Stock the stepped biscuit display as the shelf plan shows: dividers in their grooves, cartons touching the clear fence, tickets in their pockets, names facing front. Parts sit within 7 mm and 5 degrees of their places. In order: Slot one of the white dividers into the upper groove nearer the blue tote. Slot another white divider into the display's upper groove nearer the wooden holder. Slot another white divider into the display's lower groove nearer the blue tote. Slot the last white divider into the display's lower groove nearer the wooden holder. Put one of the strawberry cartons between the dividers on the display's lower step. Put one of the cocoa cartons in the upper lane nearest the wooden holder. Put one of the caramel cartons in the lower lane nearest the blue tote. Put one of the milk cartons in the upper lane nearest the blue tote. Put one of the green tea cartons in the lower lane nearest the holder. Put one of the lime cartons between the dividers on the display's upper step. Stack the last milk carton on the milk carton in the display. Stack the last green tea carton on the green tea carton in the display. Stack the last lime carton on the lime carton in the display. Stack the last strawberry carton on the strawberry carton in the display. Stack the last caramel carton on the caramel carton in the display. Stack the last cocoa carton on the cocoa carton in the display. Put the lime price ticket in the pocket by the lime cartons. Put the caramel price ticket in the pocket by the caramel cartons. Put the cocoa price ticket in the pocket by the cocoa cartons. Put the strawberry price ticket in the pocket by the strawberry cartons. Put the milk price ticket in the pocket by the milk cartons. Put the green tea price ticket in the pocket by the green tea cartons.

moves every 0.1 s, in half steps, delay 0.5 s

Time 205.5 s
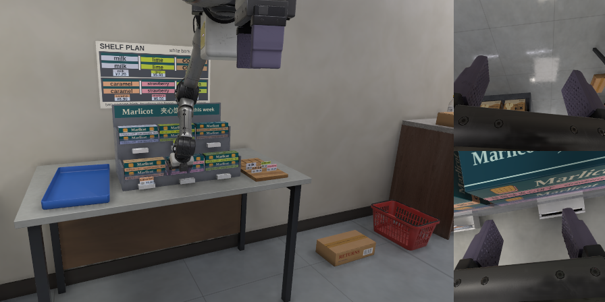C515 R450617585474577558591500541076e455532623 L511502364500600500486500599094e435453393

R603500551e550496519
R605498550e550494516
R603492548501500501500e550494516
R602484547e549492517
R602476547e548490516
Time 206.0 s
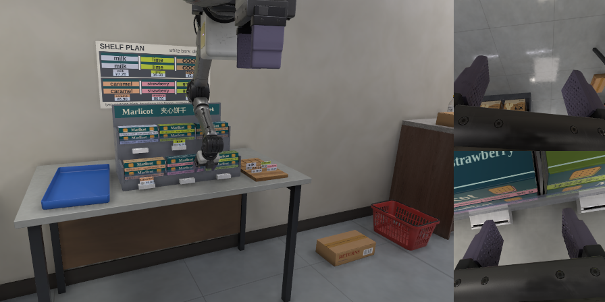C515 R478617598474577558591500541076e467530631 L511502364500600500486500599094e435453393

R602472544
R600474546
R599476550
R594484557
R587496558
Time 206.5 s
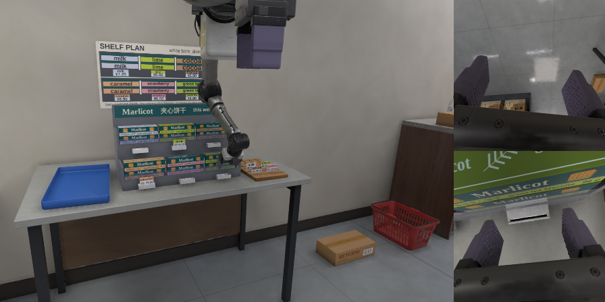C515 R506615611473577558591501542076e480528635 L511503364500600500486500599094e435453393

R566522547e536508486
R540544531
R515550513500500500500
R506540503
R500524500
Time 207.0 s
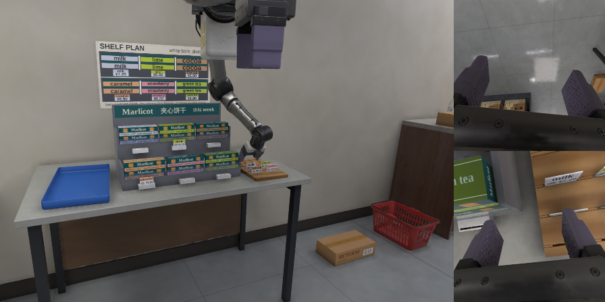C515 R532609624473576558591501542076e494525638 L511503364500600500486500599094e435453393

hold
hold
hold
R500516500
R500532500500500497500
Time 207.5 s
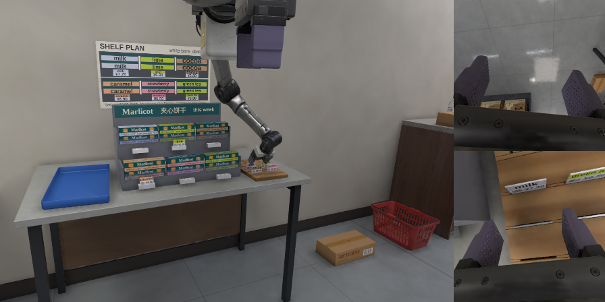C515 R542618631472576558591501542076e501528633 L511502364500600500486500599094e435453393

R501538499
R501534499
R500520500
hold
hold
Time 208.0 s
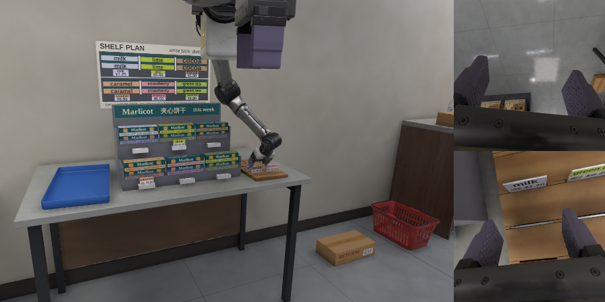C515 R542620631473576559591500542076e501529632 L511503364500600500486500599094e435453393

hold
R501500499500500500479
R500500500
hold
hold
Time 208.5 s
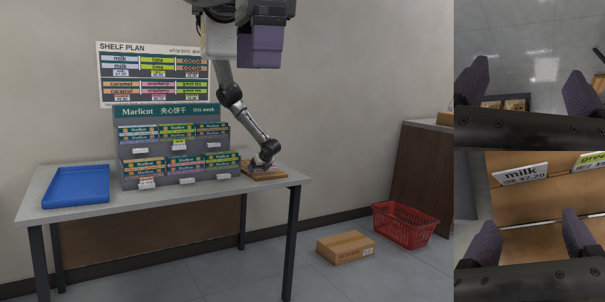C515 R542627631474577559591499542076e503532627 L511502364500600500486500599094e435453393

hold
hold
R500498500
R500482500500500500495
R499462501
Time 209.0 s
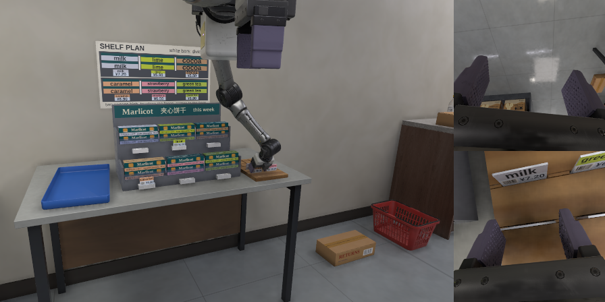C515 R542627631474577559591499542065e503532627 L511502364500600500486500599094e435453393

R493440504
R483424508e467466553
R468414516e456456561
R453412523e451448565
R441414525e448440565
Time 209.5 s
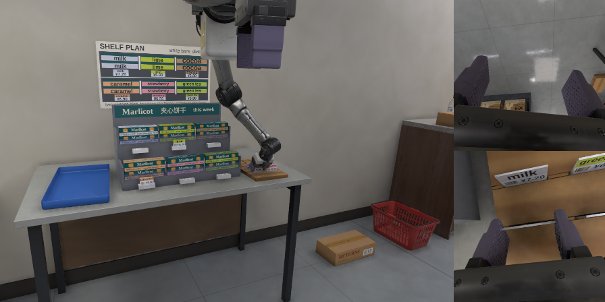C515 R542624631474577559591499542059e503531628 L511502364500600500486500599094e435453393

R436418525
R429426520
R422434519
R412442514
R408448510
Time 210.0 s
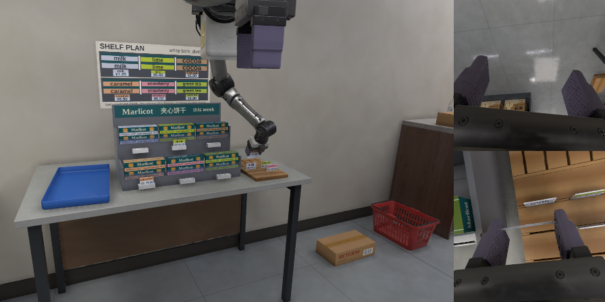C515 R534603634474577558591499542059e494521643 L511503364500600500486500599094e435453393

R404454508
R404460506
R406470506
R414484504
R435512504
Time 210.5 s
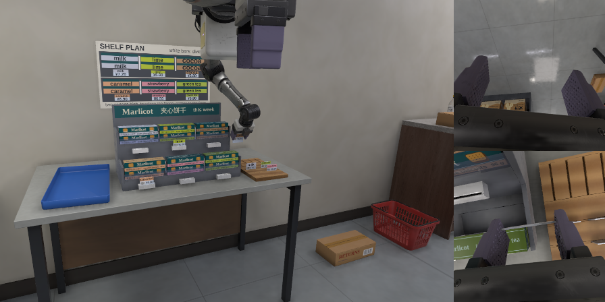C515 R514585639474577559591499542059e481503657 L511502364500600500486500599094e435453393

R459536500e482514492
R482544498
R494536500
R500520500
hold
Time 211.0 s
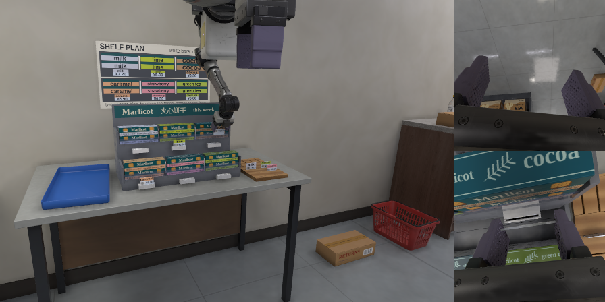C515 R490577641474577559591499542059e472486665 L511503364500600500486500599094e435453393

hold
hold
R500508506
R497516508
R497518506
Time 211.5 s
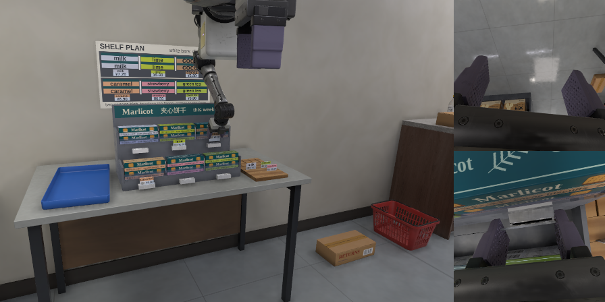C515 R486586641474577559591499542059e470491662 L511502364500600500486500599094e435453393

R499514501
R501514501
R501514501
R501514499
R499514499
R500508500
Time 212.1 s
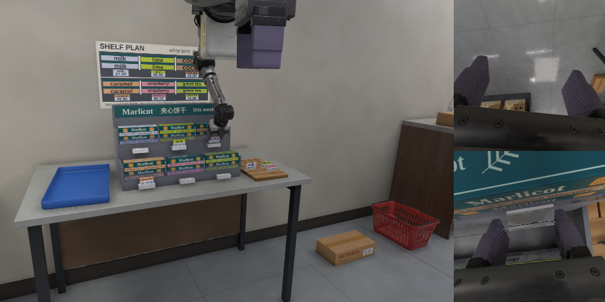C515 R486588642474577559591499542059e470492662 L511502364500600500486500599094e435453393

hold
R500502500
hold
R500502500500500500517
hold
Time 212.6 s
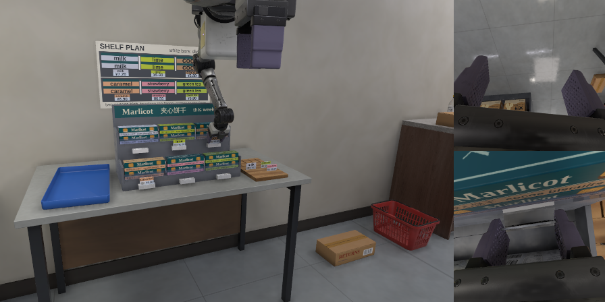C515 R486592642474577559591499542059e470495660 L511502364500600500486500599094e435453393

hold
hold
hold
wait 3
R500494500
R500472500
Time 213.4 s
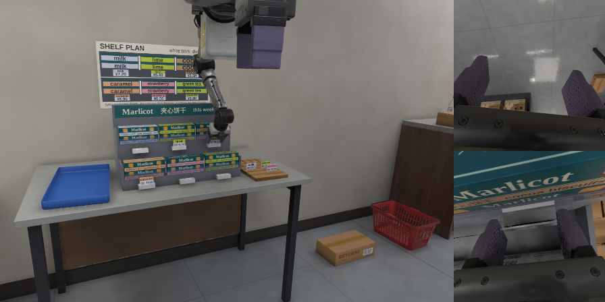C515 R486592642474577559591499542070e470495660 L511503364500600500486500599094e435453393

R499448499
R489442483
R476450462
R455474438497500500500
R437496425
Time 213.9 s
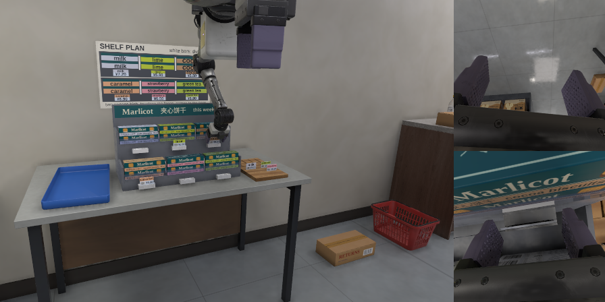C515 R486591642474577559591499542076e470495660 L511502364500600500486500599094e435453393

R425512417e464550471
R422520417497500500500
R422524420
R425526423
R426526421499500499500
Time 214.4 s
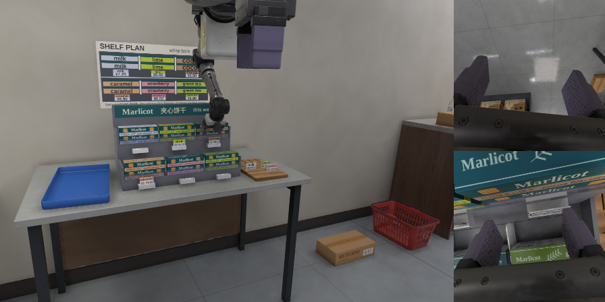C515 R479580633474577558591499542076e469489663 L511503364500600500486500599094e435453393

R423528421
R425528423497498500500
R423528421
R425528423497500500500e452542438
R423530424
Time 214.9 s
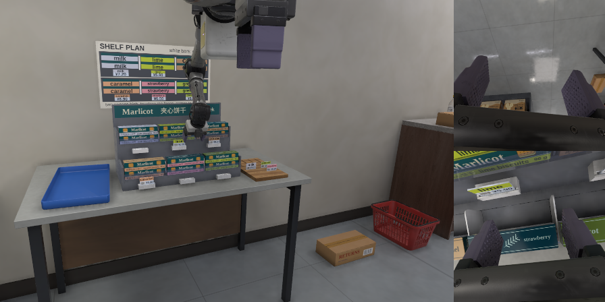C515 R459586612474578557591500542076e460503654 L511502364500600500486500599094e435453393

R423532424497500500500
R424536426496500498500
R424542431
R427550440
R442560459
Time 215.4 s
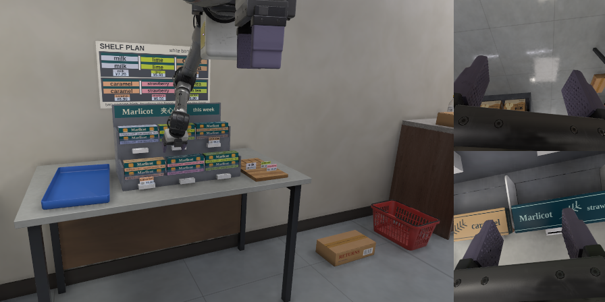C515 R439593591475579555591500542076e448516639 L511502364500600500486500599094e435453393

R462568478
R482560492
R496544498
R501522501
R501508501
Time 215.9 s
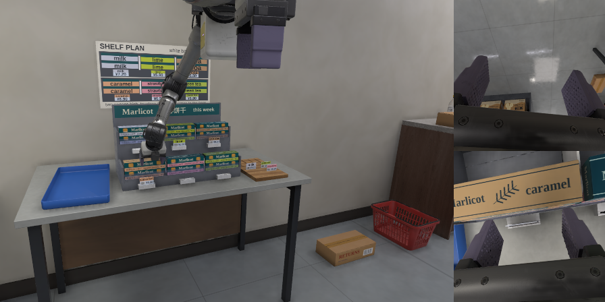C515 R418605574475580554591500542076e439525620 L511502364500600500486500599094e435453393

hold
hold
R501514501499500501500
R500530503
R501538501
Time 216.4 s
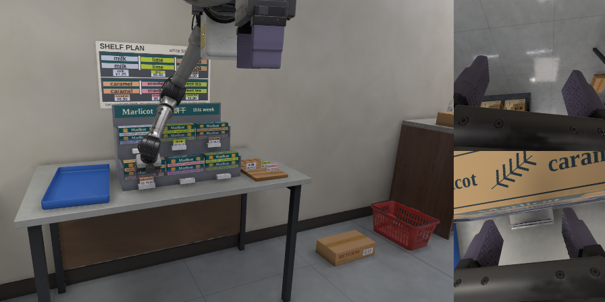C515 R415617572475580554591500542076e439530611 L511502364500600500486500599094e435453393

R500532500
R501520499
hold
hold
hold
R499500501501500501479
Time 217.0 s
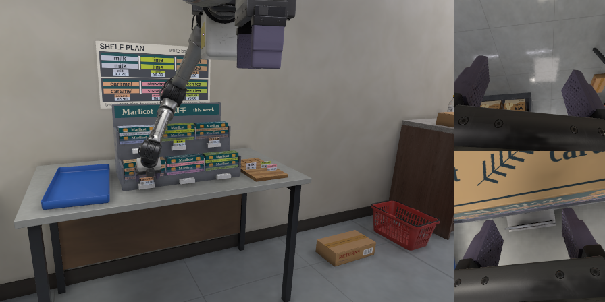C515 R415622573475581554591501542076e440532609 L511502364500600500486500599094e435453393

hold
R500500500500500500500
hold
hold
hold
hold
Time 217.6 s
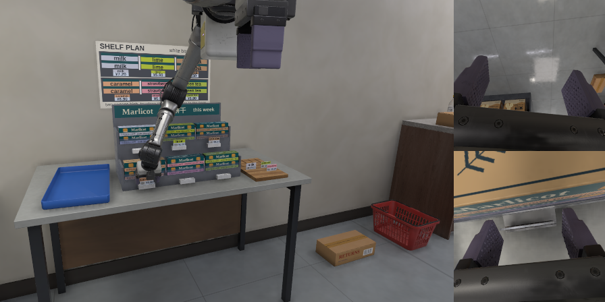C515 R415624573474580554591501542076e440533607 L511502364500600500486500599094e435453393

hold
R500490500
R500472500500500500495e488488517
R502458496503500500500e485484517
R505452490508500503500
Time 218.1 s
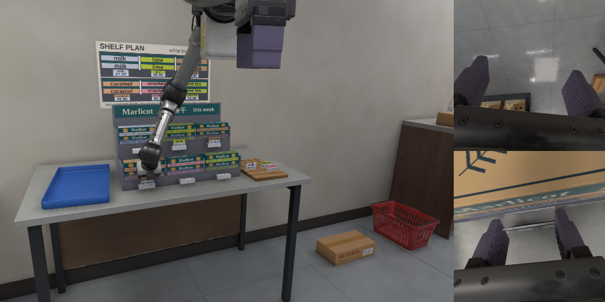C515 R415624573474580554591501542059e440533607 L511502364500600500486500599094e435453393

R503470486510498502500
R503504492
R500520497503500500500
R500514500
R500504500
